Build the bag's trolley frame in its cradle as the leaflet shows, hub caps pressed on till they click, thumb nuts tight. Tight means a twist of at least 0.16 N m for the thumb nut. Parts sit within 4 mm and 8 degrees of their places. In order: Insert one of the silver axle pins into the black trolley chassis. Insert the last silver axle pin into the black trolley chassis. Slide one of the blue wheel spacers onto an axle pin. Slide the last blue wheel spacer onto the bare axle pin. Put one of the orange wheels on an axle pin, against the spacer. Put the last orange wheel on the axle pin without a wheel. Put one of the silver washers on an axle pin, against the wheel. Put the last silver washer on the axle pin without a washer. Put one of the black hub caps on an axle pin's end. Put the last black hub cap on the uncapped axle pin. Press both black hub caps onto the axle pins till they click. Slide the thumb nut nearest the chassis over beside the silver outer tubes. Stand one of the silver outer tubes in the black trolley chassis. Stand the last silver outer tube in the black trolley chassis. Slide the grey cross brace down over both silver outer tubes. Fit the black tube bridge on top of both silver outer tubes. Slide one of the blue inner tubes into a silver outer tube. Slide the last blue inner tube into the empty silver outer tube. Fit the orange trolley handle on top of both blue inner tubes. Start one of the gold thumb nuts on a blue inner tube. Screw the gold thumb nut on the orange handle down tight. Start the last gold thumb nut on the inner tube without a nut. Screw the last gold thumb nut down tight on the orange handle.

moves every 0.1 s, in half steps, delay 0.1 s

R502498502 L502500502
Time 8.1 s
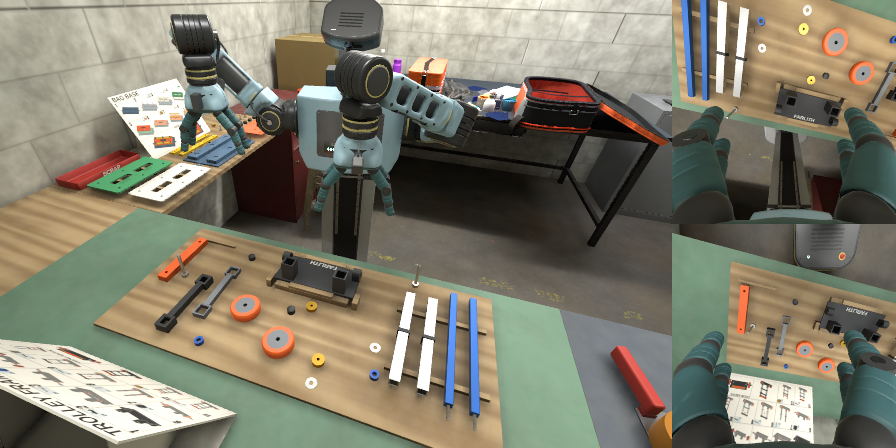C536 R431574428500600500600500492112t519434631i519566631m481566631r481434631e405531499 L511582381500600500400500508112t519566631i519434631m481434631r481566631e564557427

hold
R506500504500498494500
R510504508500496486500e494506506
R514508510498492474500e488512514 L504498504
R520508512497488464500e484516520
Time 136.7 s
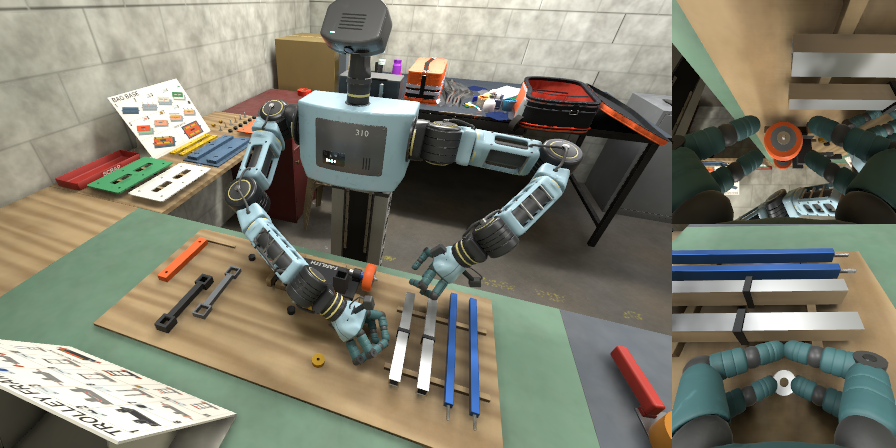C536 R531659355578558475469500405000t519494608i519506608m481514609r481486609e445612431 L552645392442579519469500405039t519527612i519473612m481473612r481527612e636583435

Rt500499500i500501500m500496498r500504498
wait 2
R498478504496498500500t500503498i500495497m500491495r500509495e490486494 Lt500503503i500497503m500497503r500503503
R498456504490494502500t500508493i500486489m500483487r500517487e480474490
R494428506476482510500t500513488i500481480m500477477r500523477 Lt500502502m500498502
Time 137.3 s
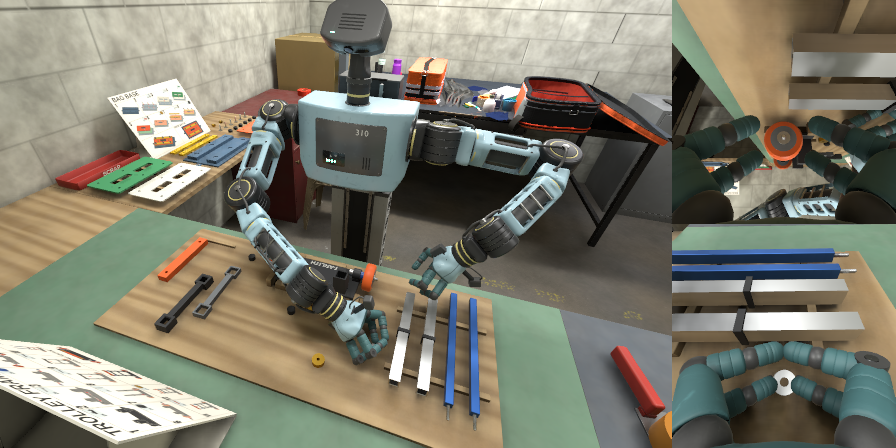C536 R531658355578558475469500405000t519493608i519507608m481514609r481486610e444611430 L552645392442579519469500405040t519528613i519472612m481472612r481528612e636583435

R488414512458468519500t500510492i500485486m500479481r500521481
R476414520444454527500t500506495i500490491m500482486r500518486
R466424530436446531500t500502498i500495495m500486490r500514490
R457440539434442533500t500499500i500500498m500491494r500509494
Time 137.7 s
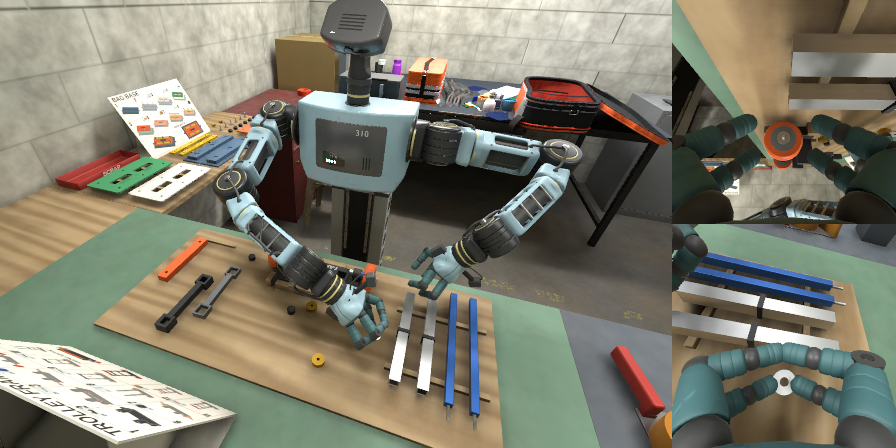C536 R529646356576560474485478404000t519494606i519504606m481514609r481486610e438604429 L552645392442579519469500405045t519530615i519470614m481470614r481530614e636583435

R451456545432440533500t500496502i500504501m500496498r500504497
R447472549434438533500i500504502r500504498e442480521
R447482549434436533500i500503501e446482523
R449490549436434533500t500505496i500493494m500488491r500512491e450486525
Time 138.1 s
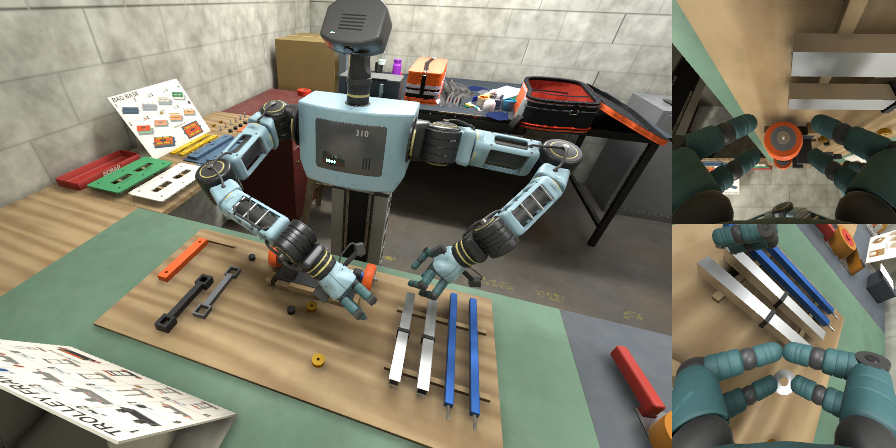C536 R521637363572564475523443421000t519491608i519507607m481514610r481486610e427599431 L552645392442579519469500405045t519530615i519470614m481470614r481530614e636583435

R449494547436434531500t500511490i500485485m500480482r500520482e454488525
R449496545438432531500t500513488i500482482m500477476r500524476
R449498545438432533500t500509493i500487488m500478479r500523478
R449498545438430533500t500505496i500492493m500481483r500519483
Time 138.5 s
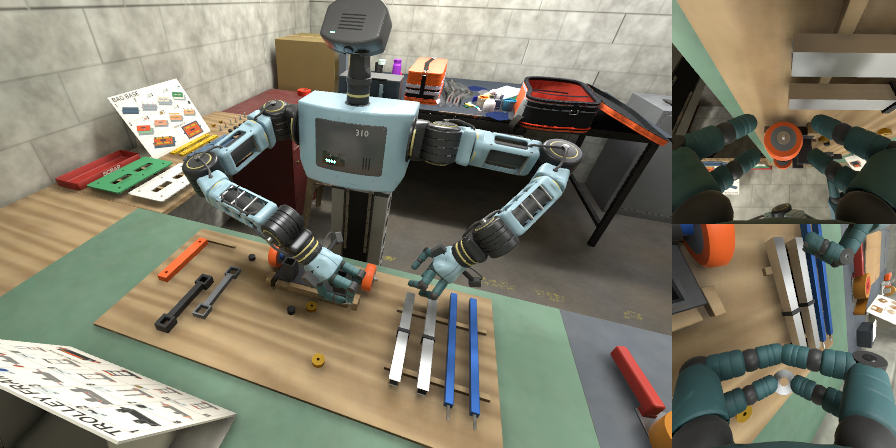C536 R512636370569569477558429462000t519494604i519504603m481513610r481486610e419597436 L552645392442579519469500405045t519530615i519470614m481470614r481530614e636583435

R449498547440430531500t500502499i500496497m500484488r500516488 L498496504
R449498547440428531500t500499500i500500499m500489492r500512492 L498478504500500498500
R449500547442428531500t500496502i500504503m500493496r500507496 L492458504498500494500
R447500549442426531500t500495503i500507504m500497498r500504498e462486535 L466438506496500490500
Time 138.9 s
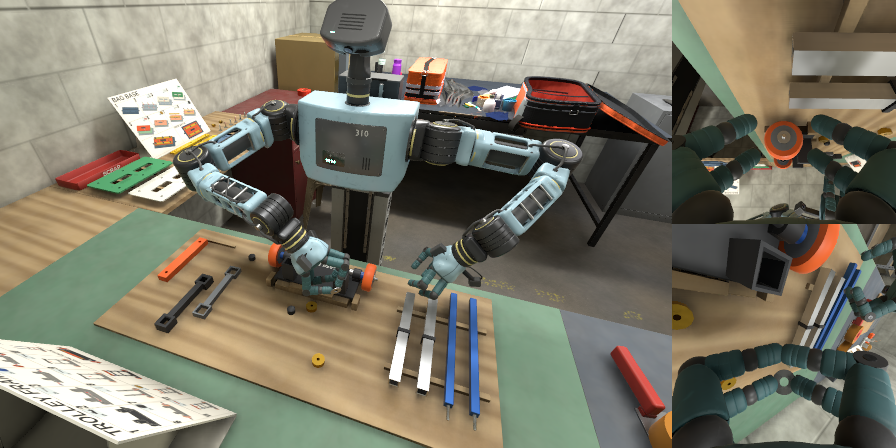C536 R504636378565573478576437514000t519493605i519504604m481514610r481486610e411596442 L552644392442579519469500405045t519530615i519470614m481470614r481530614e636583435

R445500551444426531500r500504497e461484539 L430430513494500486500
R441500553446426529500t500504497i500495496m500488491r500512491e459482545 L392442518492500482500
R437500555448426529500t500512490i500485486m500480482r500520482 L366462524490500478500
R431500559450426529500t500514488i500481481m500477476r500524476 L352482530488500474500e406442343
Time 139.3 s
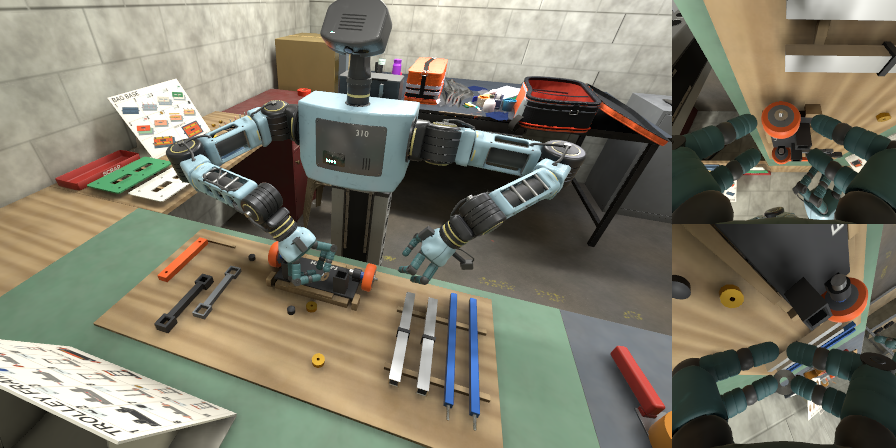C536 R495636386560577479568464563003t519490607i519509606m481514610r481486610e404593449 L543634393449584516469499405045t519530615i519470614m481470614r481530614e634581428

R423500567452428527500t500508494i500488489m500478478r500522478 L349492538486498472500e372426340
R409500579464442521500t500504497i500493495m500481484r500519483 L353496550484498472500
R395500592476462514500t500501499i500497498m500484488r500516487 L357496562484498472500
R385500602490480508500t500498501i500501501m500489492r500511492 L363498578486498472500
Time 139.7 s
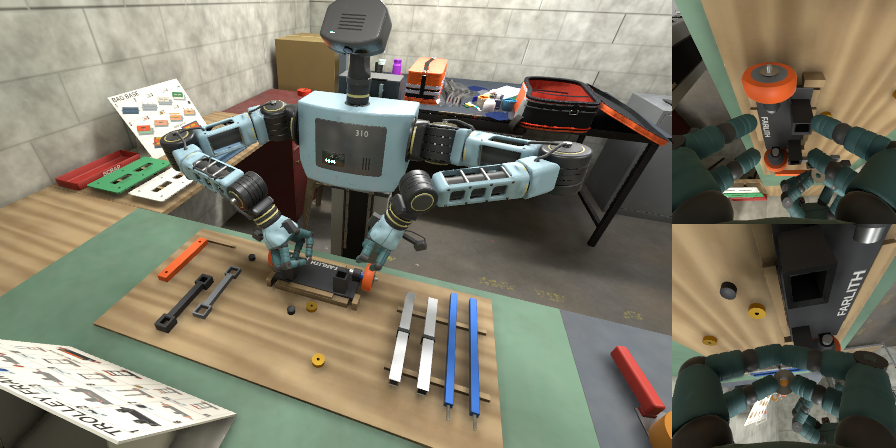C536 R482636396556581481539494592000t519494604i519504602m481514610r481486610e396591461 L519632398464593509469497405044t519530615i519470614m481470614r481530614e614570401

R382504606t500496502i500505503m500493495r500507495 L371500592486498472500e283438435
R384516608t500495504i500507505m500496498r500504498 L383514602486500474500e282452467
R391534602t500496503i500506504 L397534599488500478500e294472493
R419566581t500504497i500495496m500488491r500512491 L423566577490500482500
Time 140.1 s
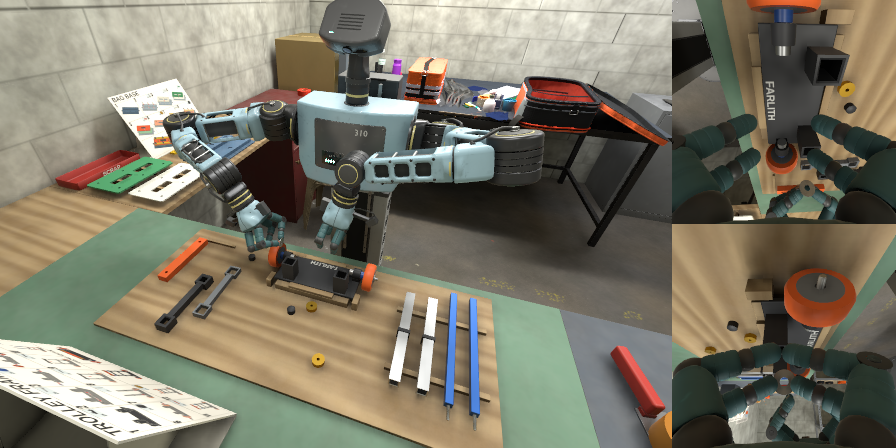C536 R462637414555582481532501595002t519490607i519508606m481514610r481486610e389586487 L497632412480598501469494405044t519530615i519470614m481470614r481530614e578559388

R451592555t500512490i500484486m500480482r500520482 L451590549492500486500
R482596528t500514488i500481481m500477476r500524476 L466588524496500490500
R500578510t500508494i500488490m500478479r500522478 L472568512498500496500
R506546502t500505496i500493494m500481483r500519482 L480538506
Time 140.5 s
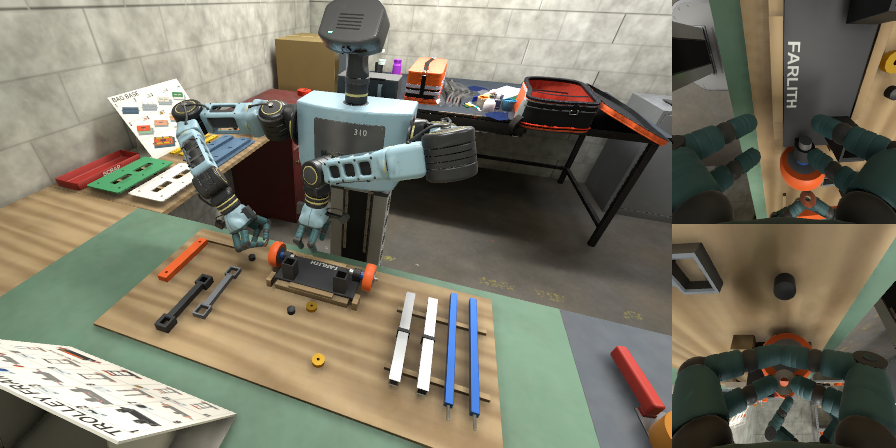C536 R451650425555581482532500595000t519494604i519503602m481513610r481486610e390584501 L486645423491599495469493405044t519530615i519470614m481470614r481530614e552561389

R504520502t500502499i500497498m500484488r500516487 L490516506
Rt500498501i500501501m500489492r500511492
Rt500496502i500505503m500493495r500507495
Rt500494503i500508504m500497497r500504497
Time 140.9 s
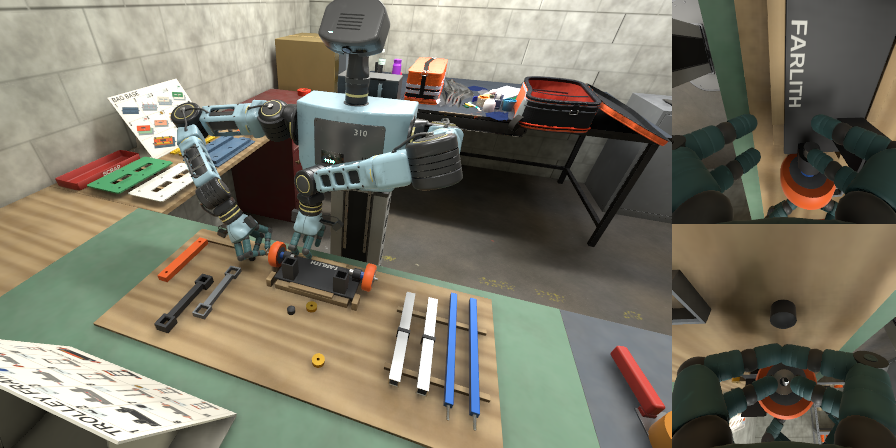C536 R452656425555582482531500595000t519492605i519504603m481514610r481486610e390585500 L483650423491600495469493405044t519530615i519470614m481470614r481530614e548564390

Rt500496503i500506504m500497498
Rt500504497i500495496m500488491r500512490 L502500500
Rt500512490i500484486m500480482r500520482
Rt500514488i500481482m500476477r500523477 L504500500
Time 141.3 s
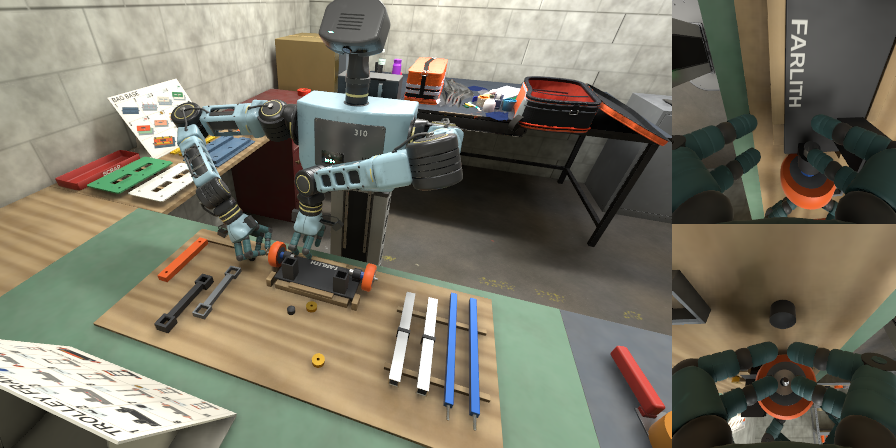C536 R452656425555582482531500595004t519489607i519509606m481514610r481487610e390585500 L483650423491599495469493405044t519530615i519470614m481470614r481530614e548564390

Rt500509493i500488490m500477478r500522478 L506500500
Rt500505496i500493495m500481483r500519483
Rt500502499i500497499m500484488r500515488
Rt500499501i500501501m500488492r500511492
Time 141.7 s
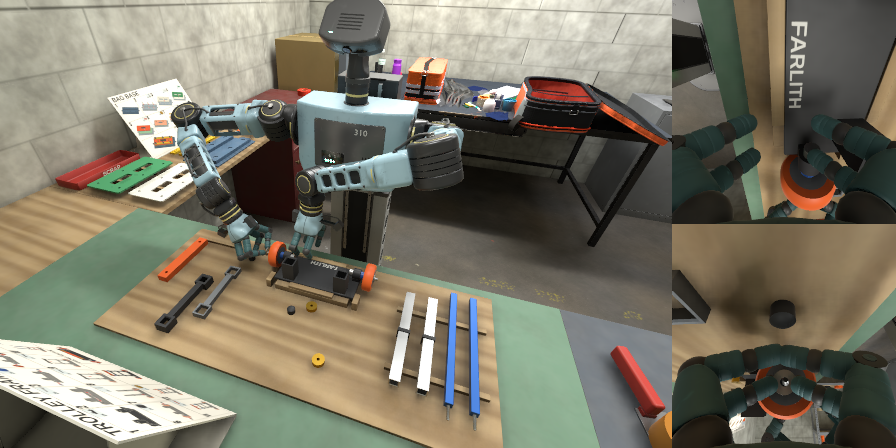C536 R452656425555582482531500595000t519493604i519503602m481514610r481487610e390585500 L483650423491599495469493405044t519530615i519470614m481470614r481530614e548564390

Rt500496503i500506504m500493496r500506496
Rt500494503i500508504m500496498r500503498
R504500502498500498500
R506502500498500494500t500504497i500495496m500488491r500512491
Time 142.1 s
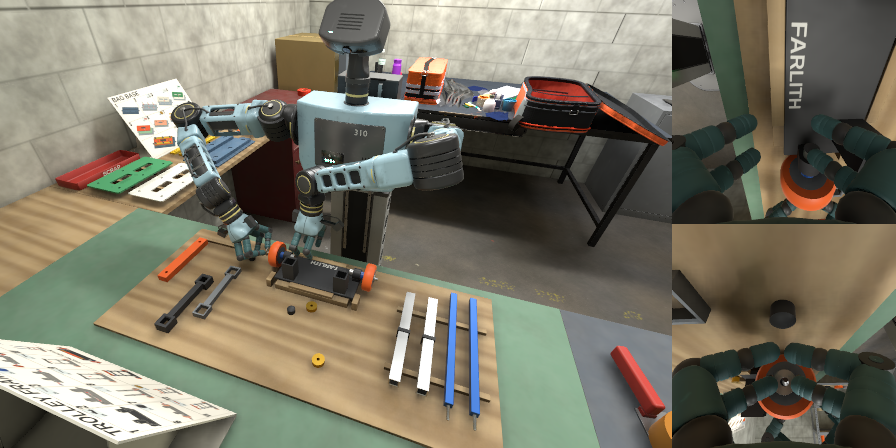C536 R452656425555582482531500595005t519488608i519509606m481514610r481486610e390585500 L483650423491599495469493405044t519530615i519470614m481470614r481530614e548564390

R508504500496500492500t500512490i500484486m500480482r500520482
R510504498498500492500t500515487i500481481m500476476r500523476
R512502498t500509492i500487488
R516500498t500506496i500492494m500479481r500521481
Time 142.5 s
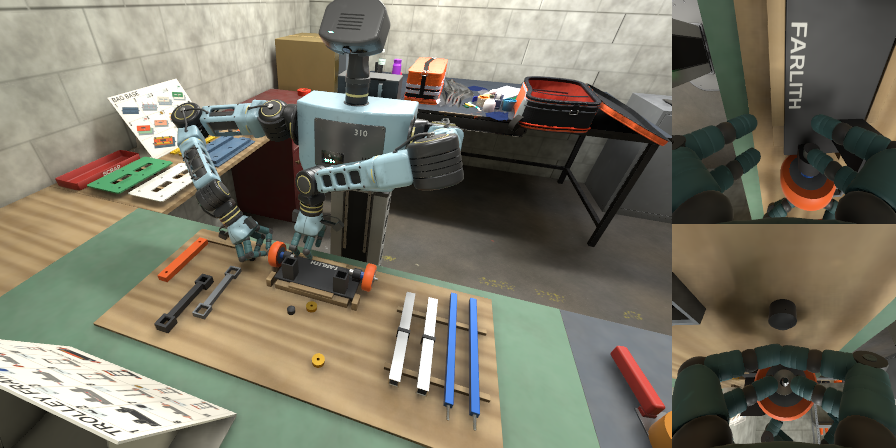C536 R453656424558579481531500595000t519494604i519503602m481514610r481486610e390586500 L483650423491599495469493405044t519530615i519470614m481470614r481530614e548564390

R516498496t500503498i500496497m500482485r500517485
R516498496t500499500i500499500m500486490r500513490
R512498498t500497502i500504503m500491494r500509494
Rt500494503i500508505m500496497r500504497
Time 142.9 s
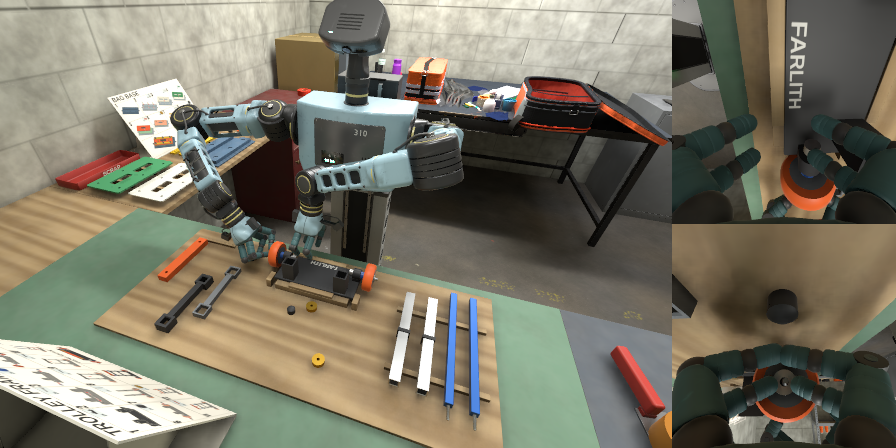C536 R455656424559579481531499595000t519492605i519504603m481514610r481486610e390587498 L483650423491599495469493405044t519530615i519470614m481470614r481530614e548564390

Rt500495503m500496498r500503498
Rt500503498i500496497m500488491r500512491
Rt500512491i500485487m500480483r500520483
Rt500514487i500481481m500477476r500523476
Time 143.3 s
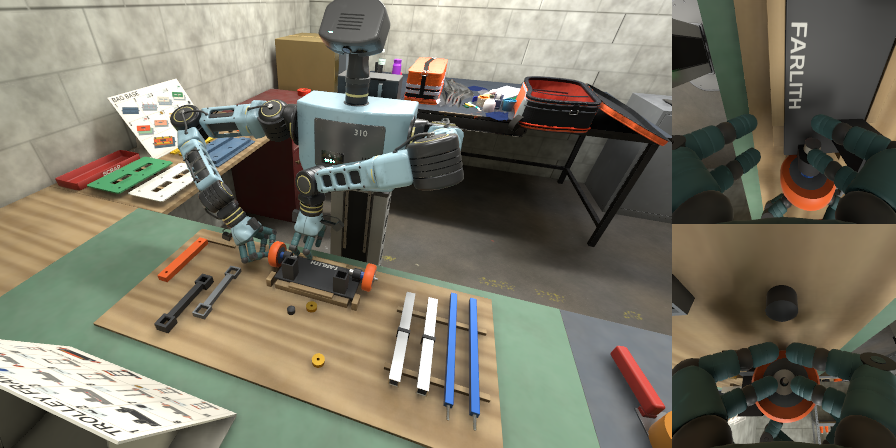C536 R455656424559579481531499595000t519491606i519507605m481514610r481486610e390587498 L483650423491599495469493405044t519530615i519470614m481470614r481530614e548564390

Rt500509492i500487487r500523477
Rt500503496i500495494m500482483r500518483
Rt500490502i500510503m500496494r500504494
Rt500480505i500524507m500508499r500492499
Rt500480505i500524507m500511500r500489500
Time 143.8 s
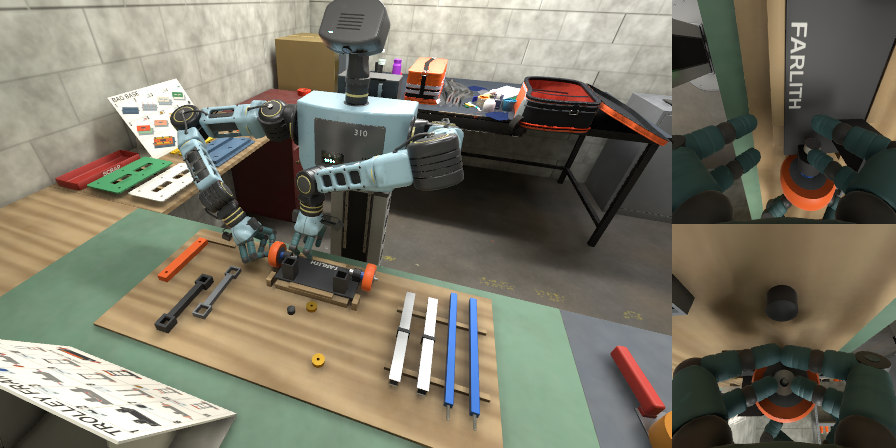C536 R455656424559579481531499595003t519488606i519507603m481514609r481486608e390587498 L483650423491599495469493405044t519530615i519470614m481470614r481530614e548564390

Rt500488502i500516504m500511501r500488501
Rt500496501m500506501r500494501
Rt500499500i500502501m500502500
hold
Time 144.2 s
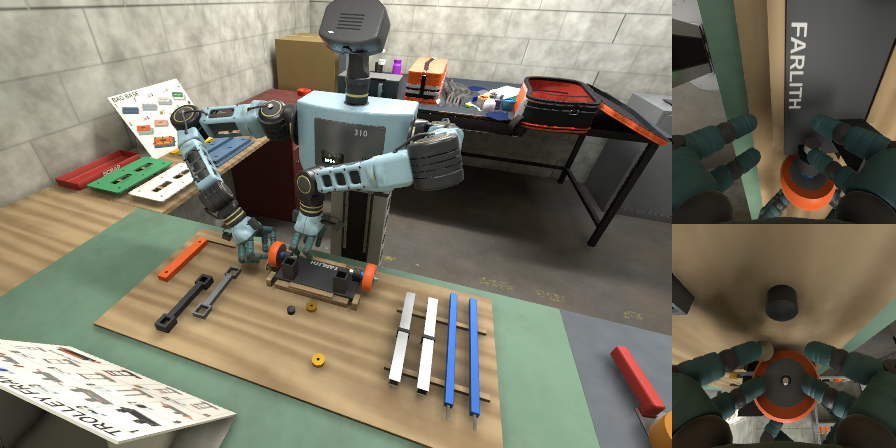C536 R455656424559579481531499595033t519475609i519524608m481524609r481476609e390587498 L483650423491599495469493405044t519530615i519470614m481470614r481530614e548564390

hold
Rt500500499i500501500
Rt500500499
Rt500500501i500501500
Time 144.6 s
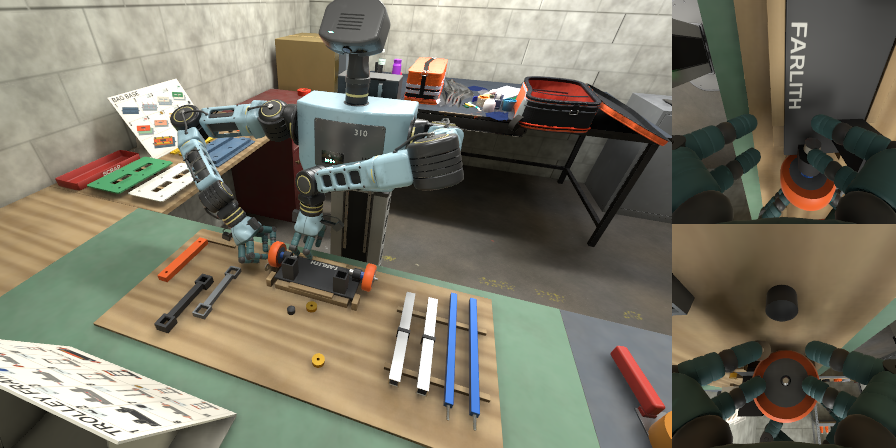C536 R455656424559579481531499595033t519476609i519525609m481524609r481475609e390587498 L483650423491599495469493405044t519530615i519470614m481470614r481530614e548564390

R494488502500500504500t500500501i500499500 L506486500
R486476502502500508500i500499500 L512470500
R482466498508500524500 L516454500
R482464492515502542500 L520448502
R486468484521502558500 L520450504
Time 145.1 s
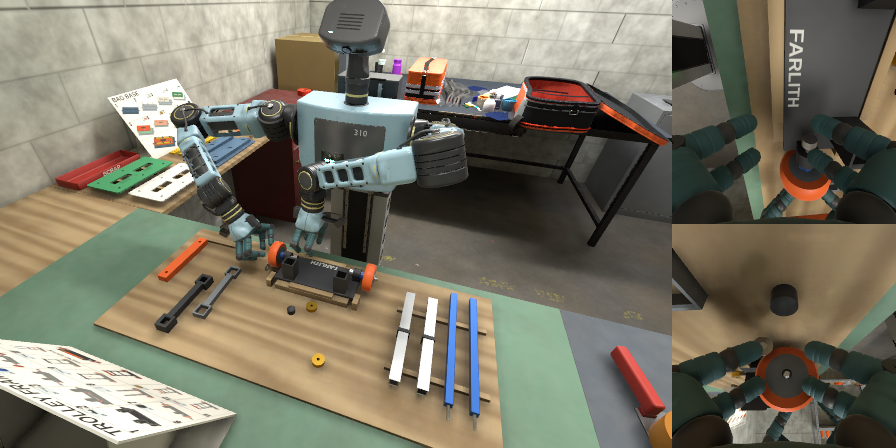C536 R453653424555582482531499595032t519475610i519524609m481524609r481475609e390586499 L484646423491599495469492405044t519530615i519470614m481470614r481530614e550562390

R486470480521504564500e501512402 L518454502
R488472478519504560500e505510396 L514468502
R488474480515504550500e511502404
R492482486510504534500
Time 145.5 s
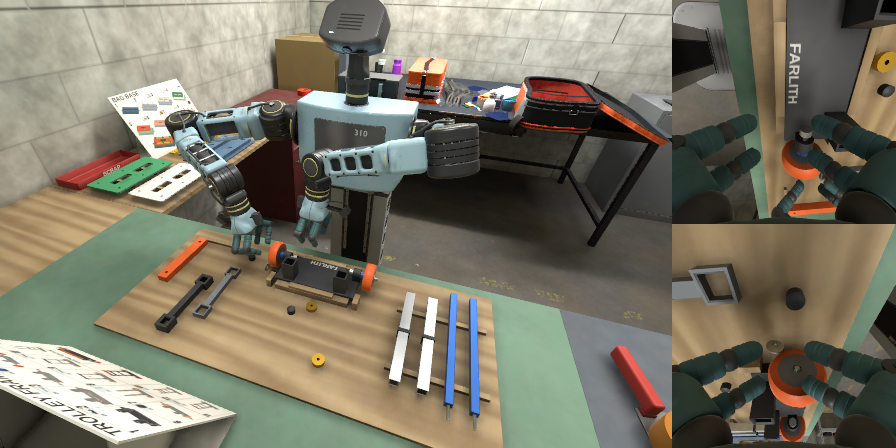C536 R450649421525596492533499594032t519475610i519524609m481524609r481475609e389587486 L487638423491599495469492405044t519530615i519470614m481470614r481530614e555558390

hold
R500496498502500508500
hold
L502498502
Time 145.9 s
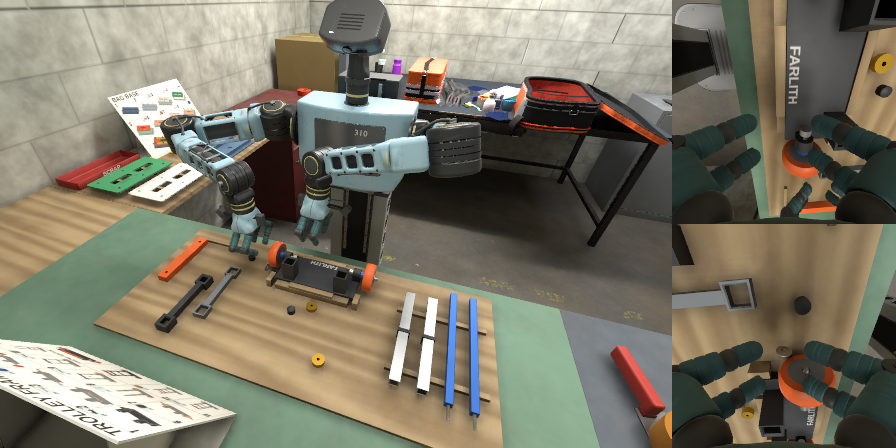C536 R448647419511599496535500594032t519475610i519524609m481524609r481475609e390587477 L488637423491599495469493405044t519530615i519470614m481470614r481530614e555558390

hold
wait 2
Lt500503504i500497504m500496504r500503504
Lt500513512i500487512m500486512r500513512
Lt500526516i500474516m500474516r500526516
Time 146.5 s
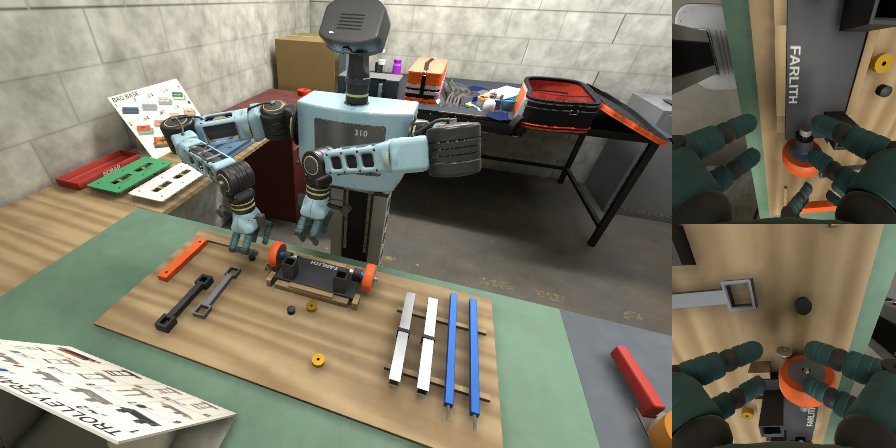C536 R448647419510599497534500594032t519475610i519524609m481524609r481475609e390587477 L487637423491599495469493405046t519531616i519469615m481469615r481531615e555558390

Lt500528511i500470512m500470512r500530512
Lt500518505i500480506m500481506r500520506
Lt500510500i500488501m500488501r500512501
hold
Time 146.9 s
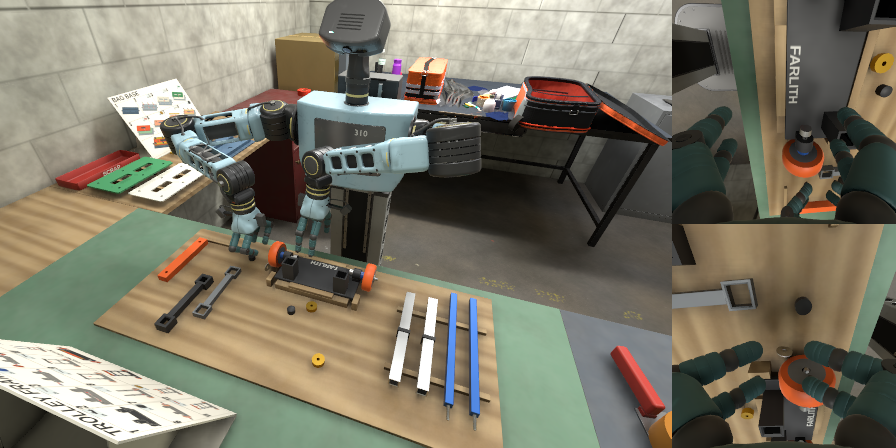C536 R448647419510599497534500594032t519475610i519524609m481524609r481475609e390587477 L487637423491599495469493405106t519562631i519439631m481439631r481561631e555558390

hold
hold
Rt500497505i500504505m500503505r500497505
Rt500486515i500515516m500515516r500486516
Rt500473520i500530521m500530521r500471521
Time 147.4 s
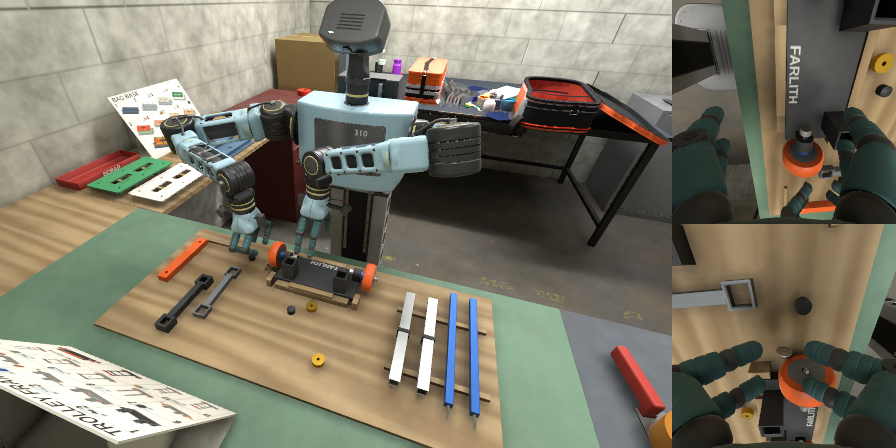C536 R448647419510599497534500594034t519475611i519525610m481525610r481475610e390587477 L487637423491599495469493405112t519565631i519434631m481434631r481566631e555558390

Rt500466515i500534516m500534516r500466516
Ri500528507m500528507r500472507
Rt500487500
Rt500495500
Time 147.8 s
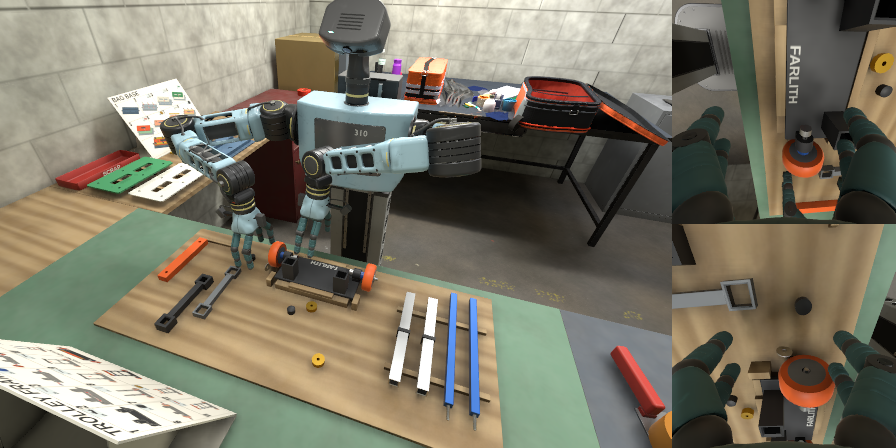C536 R448647419510599497534500594104t519439632i519559631m481559631r481441631e390587477 L487637423491599495469493405112t519565631i519434631m481434631r481566631e555558390

Rt500497500
Rt500502500i500496500m500496500r500504500 Lt500497500i500503500m500504500r500497500
Rt500512500i500487500m500487500r500512500 Lt500488500i500512500m500512500r500488500
Rr500512500 Lt500488500m500512500
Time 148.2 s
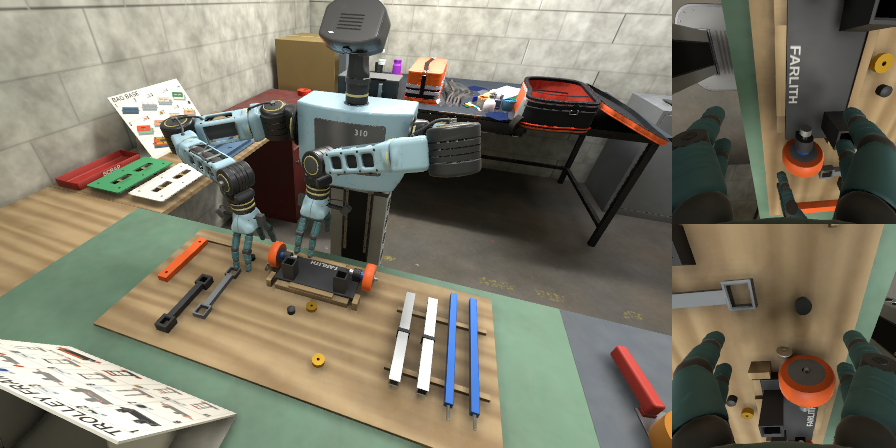C536 R448647419510599497534500594111t519436631i519564631m481564631r481437631e390587477 L487637423491599495469493405111t519563631i519436631m481436631r481564631e555558390

Rt500511500i500488500m500488500r500511500 Lt500489500i500511500m500511500r500489500
Rt500511500i500488500m500488500r500511500 Lt500488500i500511500m500511500r500489500
Rt500511500i500488500m500488500r500511500 Lt500488500i500511500m500511500r500489500
Rt500511500i500488500m500488500r500511500 Lt500489500i500511500m500511500r500489500
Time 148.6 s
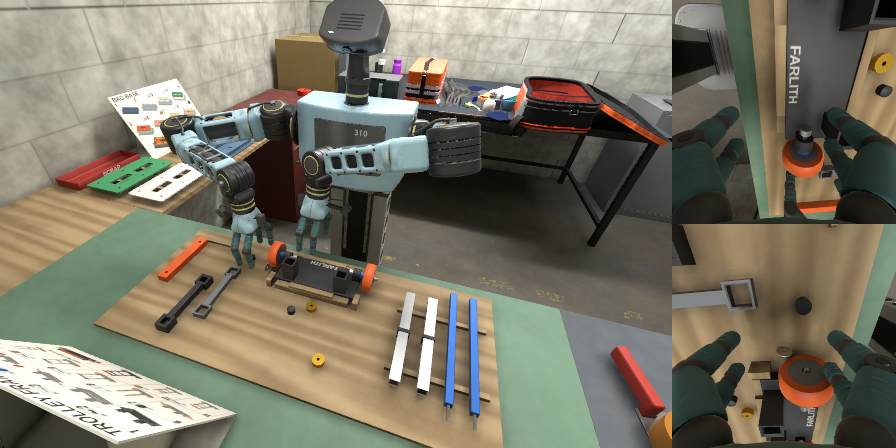C536 R448647419510599497534500594079t519452632i519548631m481548631r481451631e390587477 L487637423491599495469493405080t519547631i519451632m481451631r481549632e555558390

Rt500511500i500488500m500488500r500511500 Lt500488500i500511500m500511500r500490500
Rt500511500i500488500m500488500r500511500 Lt500489500i500511500m500511500r500489500
Rt500511500i500488500m500488500r500511500 Lt500495500i500511500m500511500r500489500
Rt500511500i500489500m500489500r500512500 Lt500496500i500504500m500505500r500496500
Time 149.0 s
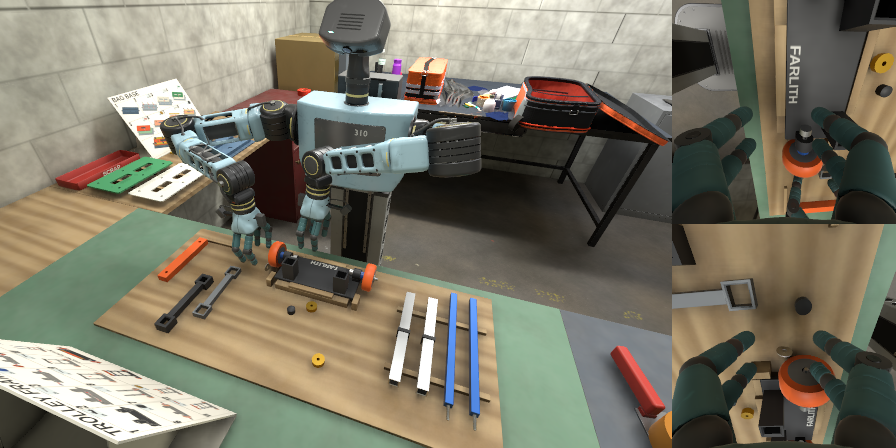C536 R448647419510599497534500594051t519466632i519534631m481534631r481464632e390587477 L487637423491599495469493405053t519533631i519464632m481464631r481537632e555558390

Rt500506500i500495500m500495500r500505500 Li500505500m500505500r500495500
Rt500504500i500496500m500496500r500506500 Lt500494499i500507499m500507499r500493499
Rt500504499i500494499m500494499r500506499 Lt500499500i500503500m500502500r500497500
Rt500501500i500498500m500498500r500503500 Lt500501500r500499500
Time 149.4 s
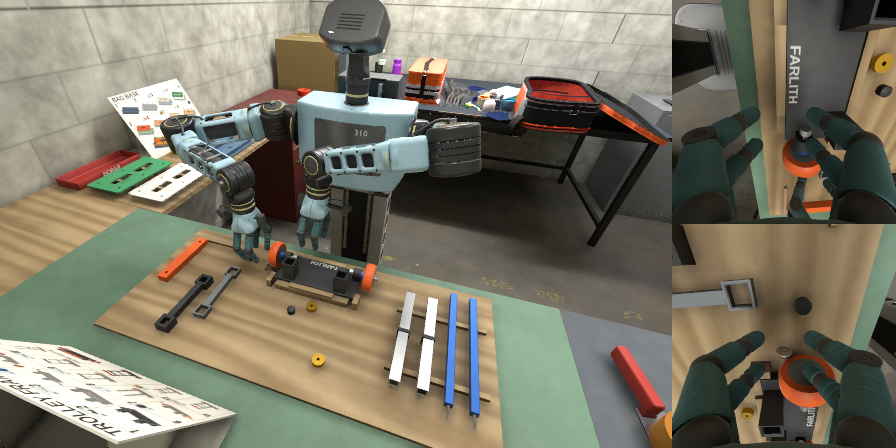C536 R448647419510599497534500594035t519474632i519526631m481526631r481473632e390587477 L487637423491599495469493405041t519528631i519471631m481471631r481530631e555558390

Rr500501500 Li500499500r500501500
Rt500499500 Lm500499500
Rm500501500
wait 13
R502506502 L502508498
R502516504500502500500 L502516496
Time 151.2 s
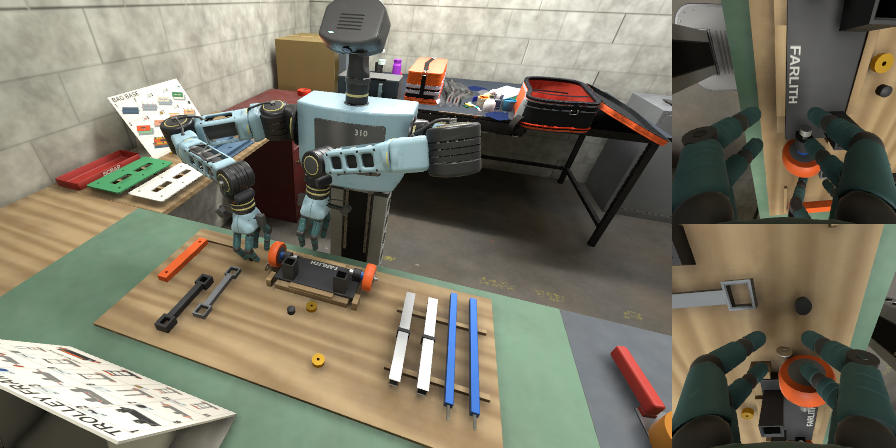C536 R448647419510599497534500594033t519475631i519524631m481525631r481475631e390587477 L487637423491599495469493405044t519530631i519470631m481470631r481530631e555558390

R502524504 L502524492
R504526502498504500500 L502528492
R506528502 L502530494
R506528500498504500500 L502530496
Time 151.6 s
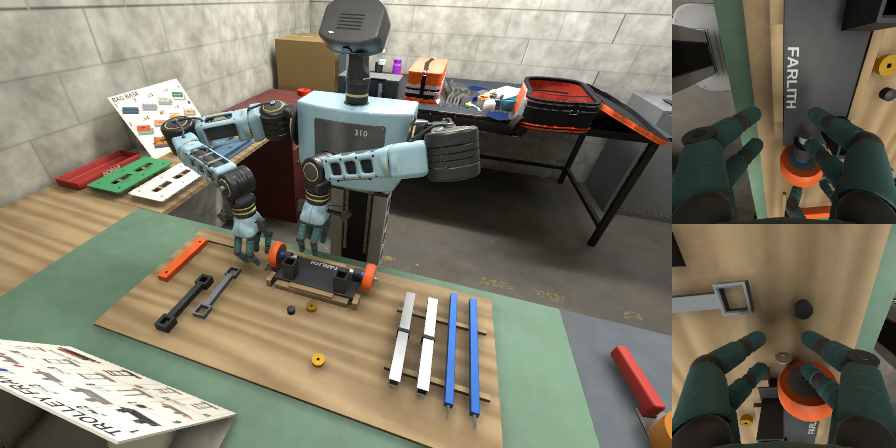C536 R448651420510599496536500593033t519475631i519525631m481525631r481475631e391588477 L487641422491599495469493405044t519530631i519470631m481470631r481530631e555559389

R508526500 L502528496
R510526500500504498500 L502528498
R510524500 L502528498498500500500
R510520498 L504528500e492504500
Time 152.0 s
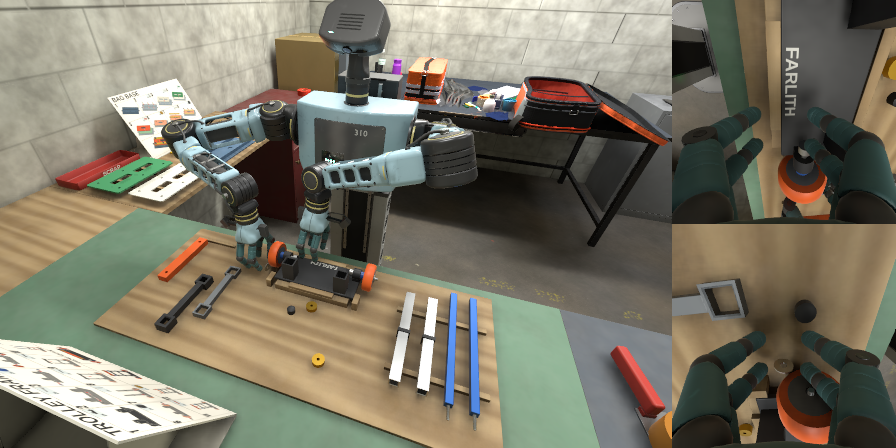C536 R449656419511599496537500593033t519475631i519525631m481525631r481475631e391590477 L487647421491599495469493405044t519530631i519470631m481470631r481530631e554562389

R510514500 L502518502e490504502
L502510502e498500500
hold
hold
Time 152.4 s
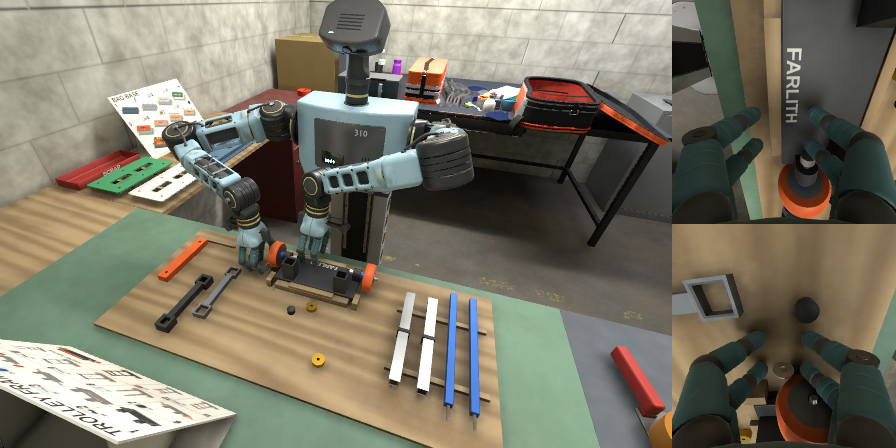C536 R450658419511599496538500593033t519475631i519524631m481525631r481475631e391592475 L487650421491599495469492405044t519530631i519470631m481470631r481530631e552563389

R502500500i500501500
hold
Rt500505500i500495500m500495500r500506500
hold
R500500502t500505500m500495500r500506500
Rt500505500i500495500m500495500r500506500
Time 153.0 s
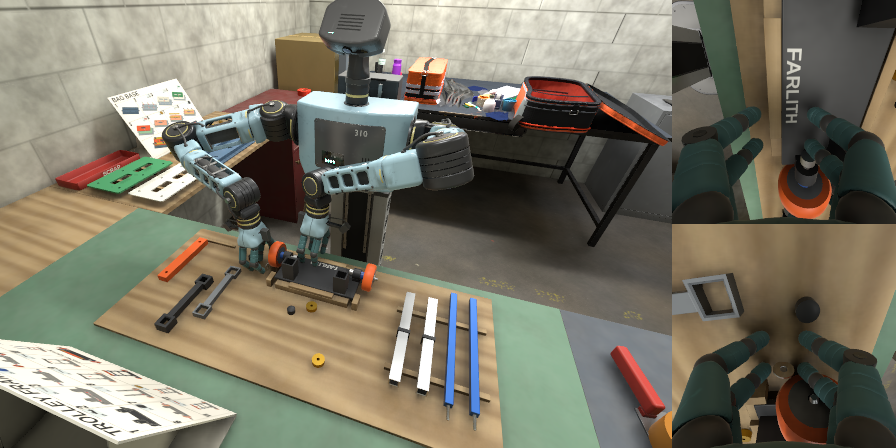C536 R450658419511599496538500593026t519479631i519521631m481521631r481479631e391592475 L487650421491599495469492405044t519530631i519470631m481470631r481530631e552563389

Rt500505500i500495500m500495500r500506500
Rt500505500i500495500m500495500r500506500
Rt500505500i500495500m500495500r500506500
Rt500505500i500495500m500495500r500506500
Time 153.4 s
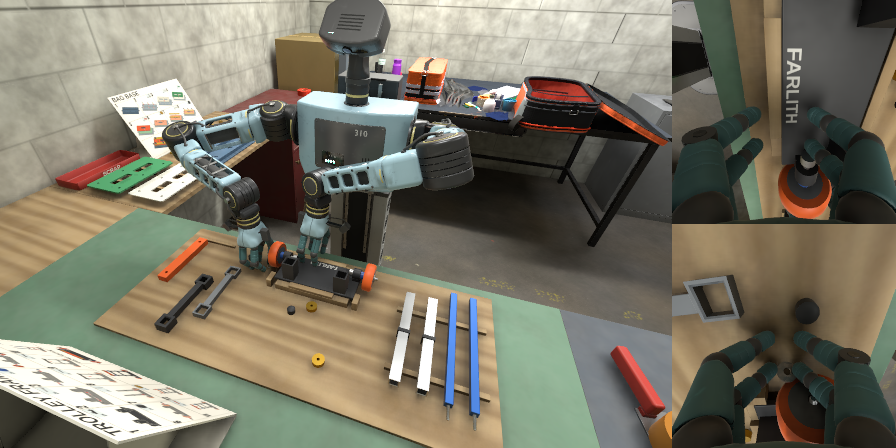C536 R450658419511599496538500593015t519485631i519516631m481516631r481486631e391592476 L487650421491599495469492405044t519530631i519470631m481470631r481530631e552563389

Rt500505500i500495500m500495500r500506500
Rt500505500i500495500m500495500r500506500
Rt500505500i500495500m500495500r500506500
Rt500505500i500495500m500495500
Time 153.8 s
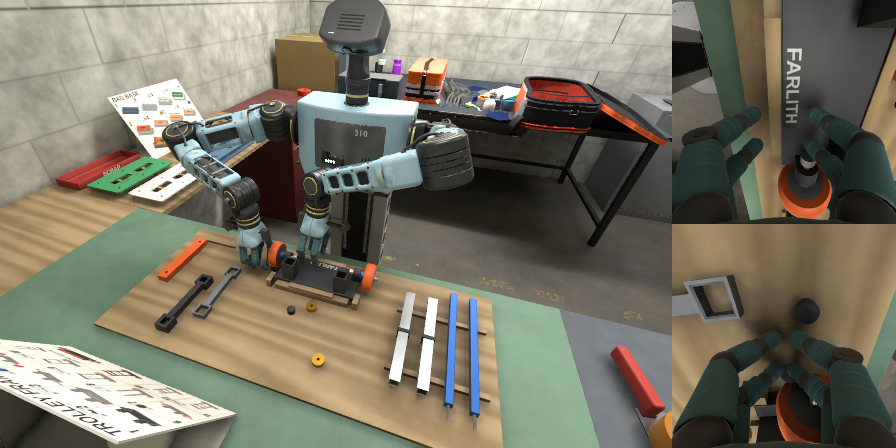C536 R450658419511599496538500593004t519491631i519511631m481510631r481493632e391592476 L487650421491599495469492405044t519530631i519470631m481470631r481530631e552563389

Rt500505500i500495500m500495500
Rt500501499i500498499m500497499r500503498
Rt500506497i500490496m500489495r500511495
Rt500511495i500483492m500482491r500518491
Rt500513494i500480490m500479489r500521489
Rr500520489
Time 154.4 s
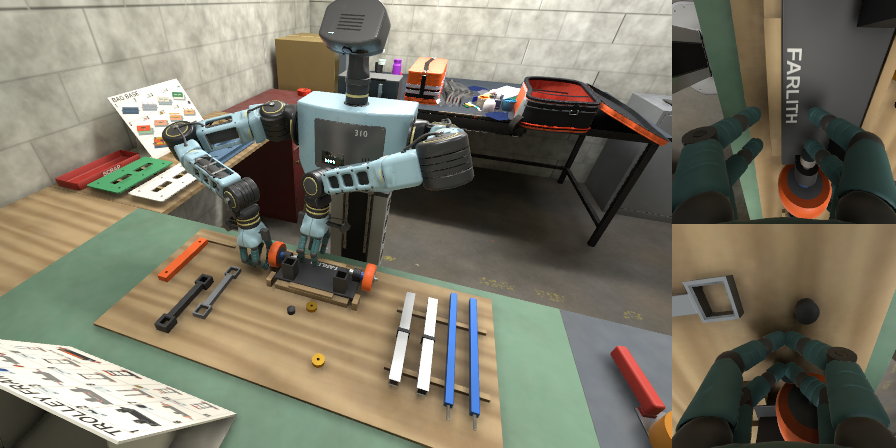C536 R450658419511599496538500593000t519496631i519507631m481507631r481496631e391592476 L487650421491599495469492405044t519530631i519470631m481470631r481530631e552563389

Rt500512494
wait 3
Rt500507496i500488494m500487493r500513493
Rt500501499i500497498m500495497r500504497
Rm500496497
hold
Rt500506497i500491496m500490495r500510495
Rt500510495i500484492m500483492r500517491
Rt500512494i500481490m500480490r500519489
Rm500481490
hold
